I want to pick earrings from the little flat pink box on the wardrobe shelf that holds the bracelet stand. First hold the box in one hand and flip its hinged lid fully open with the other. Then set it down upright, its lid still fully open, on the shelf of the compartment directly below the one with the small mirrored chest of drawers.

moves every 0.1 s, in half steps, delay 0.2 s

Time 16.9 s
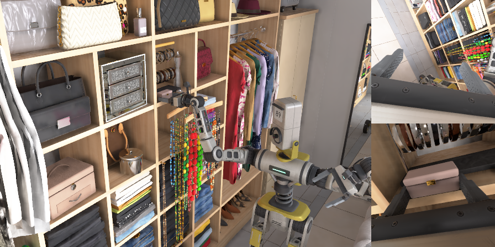C523 R469658719420506560560500580090e535722668 L634708556427566516480457588110e709725582

hold
R510484491
R520470479
R536474462
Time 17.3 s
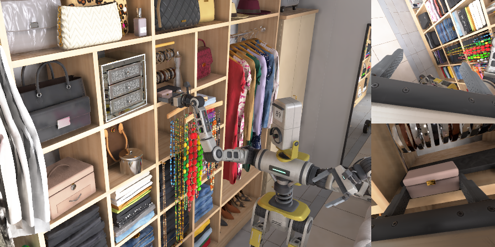C523 R470657718420506560560500580090e535721668 L634708556427566516480457588110e709725582

R549486445
R556494430500498500500e526510467
R557496420500496500500 L498500499
R551504414500492500500 L484502503497504501500
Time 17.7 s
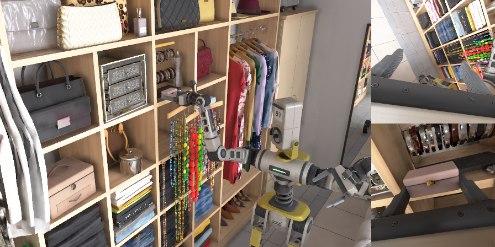C523 R479653707419506559559500581090e540719663 L634708556427566516480457588110e709725582

R543512405500484500500 L471502505493510502495
R530522400500478500500 L458504507491512501500
R522530400500474500500 L451504508491514501496
R517538400500470500500 L446504511489516502500
